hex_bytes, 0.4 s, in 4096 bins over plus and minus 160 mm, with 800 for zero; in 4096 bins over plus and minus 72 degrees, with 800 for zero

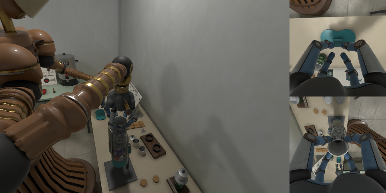R -78 445 513, -3 100 5, -93 -4 36, 65, tips 0 -42 179, 44 0 178, 0 43 179, -42 0 179. L -393 828 1166, 0 100 0, -92 0 38, 36, tips 0 28 179, 27 0 179, 0 -28 179, -28 0 179. Base. Camera 948, 5 50 87, 100 -10 0

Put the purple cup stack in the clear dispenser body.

8207E5B31800800800BF18008008008008008007F07FF8018178027EC800800800800800800D17800800800800800800800800800800800800800800800
